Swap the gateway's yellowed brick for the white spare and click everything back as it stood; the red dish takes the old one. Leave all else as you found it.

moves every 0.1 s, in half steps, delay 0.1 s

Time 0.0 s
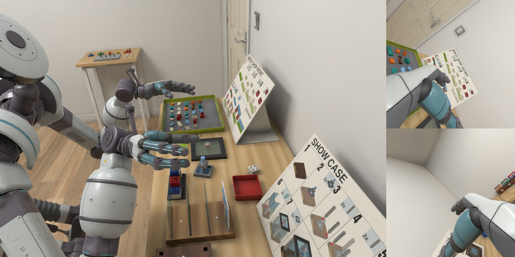C532 R491594378599499486486467407119t521486652i530630654m506630655e414679329 L477620519579504439440482422119t521513652i530370654m506370654e356708555

hold
R500496500e498512514 L500496500e502500492
R500488500e491534544 L500488500e506500474
R498478500e487546572 L500478500e511496458
R498468500e483540582 L500466500e511486452
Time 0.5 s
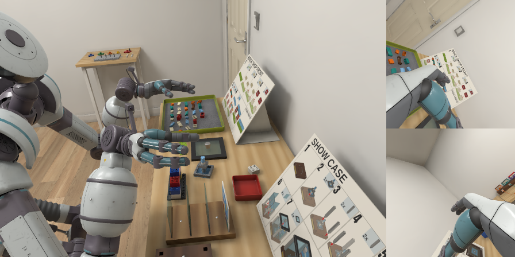C532 R491591378599499486486467407119t521486652i530630654m506630655e413684337 L477617519579504438440482422119t521513652i530370654m506370654e357707551

R498458500e481526586 L498456500e511474454
R498448500e485512588 L498448498e513466458
R498442498e490504592 L500442500e521460460
R500444500500500498500e493494580 L502444500e519460466
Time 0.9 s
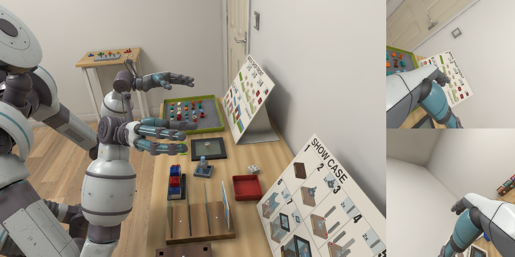C532 R490581378599499486486467407119t521486652i530630654m506630655e410687355 L477607519579504438440482422119t521513652i530370654m506370654e360701542

R500452500e489486564 L500450500e510460472
R500456500e487482554 L500454500e504462476
R500456500e489478552 L500452500500500498500e504460478
R500454500e493476552 L500452500e506460480
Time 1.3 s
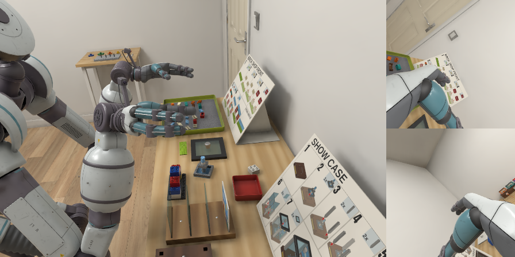C532 R490571378599499486486467407119t521486652i530630654m506630655e409684367 L477597519579504438440483422119t521513652i530370654m506370654e362692537

R500456500e491474548 L500456500e504460480
R500454500500502498500e491472550 L500456500e506458480
R498456498e489470546 L500456500e502458482
R498454500e489468548 L500454500e504458482
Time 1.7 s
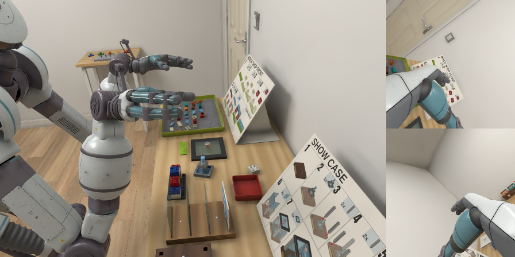C532 R490562378599498485485467407119t521486652i530630654m506630655e407678377 L477587519579503438440483422119t521513652i530370654m506370654e364684534

R498454500e489466548 L500454500e506456480
R500456500e489466546 L500456498e502456480
R500456500e485464546 L500456500e500456480
R500454500e485462550 L500452500e502454480
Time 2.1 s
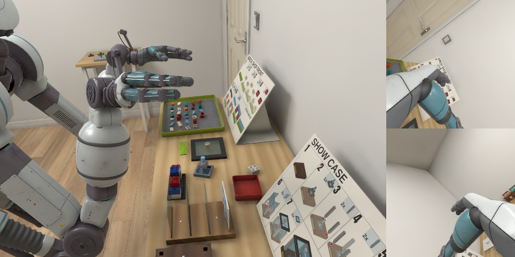C532 R490552378599498485485467407119t521486652i530630654m506630655e405671386 L477578519579503438440483422119t521513652i530370654m506370654e364675530

R500452500e485460552 L498452500e500454478
R500456500e481460552 L500456500e496454478
R500456500e477458554 L500456500e496452476
R498454500e477454564 L500454498e496450474
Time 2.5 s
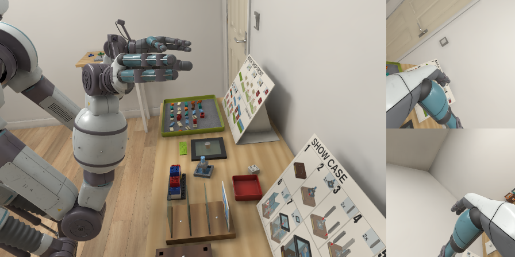C532 R490544378599498485486467407119t521486652i530630654m506630655e403664394 L477570520579503438440483422119t521513652i530370654m506370654e364668526

R500458500e471454570 L500460498e493452470
R502468502e463456569 L500468500e485454468
R502482500e455462565 L500480500500500502500e479462466
R502494500500500502500e463474567 L502494500e487478470
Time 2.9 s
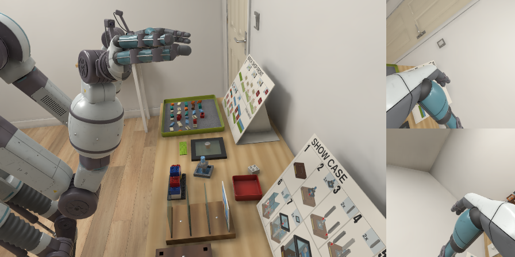C532 R490536378599498485486467407119t521486652i530630654m506630655e395653410 L477562519579503438440483422119t521513652i530370654m506370654e361657519

R502502500e479488556 L502504500500500502500e496492476
Re496498530
hold
R500494498
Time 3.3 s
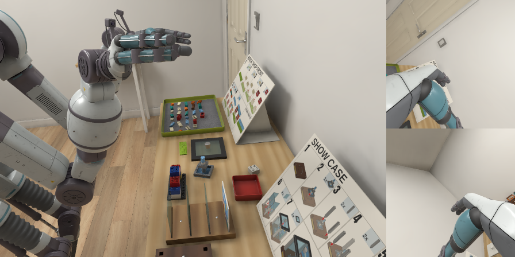C532 R491537378599499486486467407119t521486652i530630654m506630655e392652417 L477563520579504438440482422119t521513652i530370654m506370654e360656516

hold
hold
B500500493
B500500478
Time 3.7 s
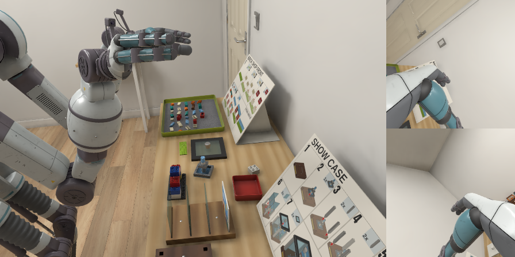C532 R490536377599499485485467407119t521486652i530630654m506630655e392652417 L477563519578504438440482422119t521513652i530370654m506370654e361656516

B500500459
B500500443
R500500496 B500500434
B500500432
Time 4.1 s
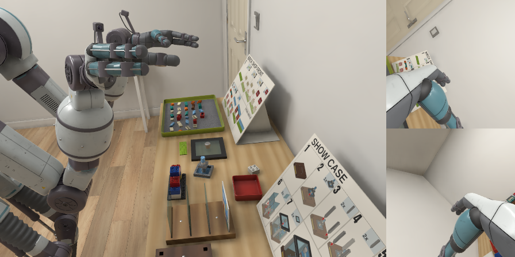C532 R481536357596499473475467409119t521486652i530630654m506630655e389652410 L485563499571504429431482430119t521513652i530370654m506370654e367656511

B500500437
B500500447
B500500463
B500500482
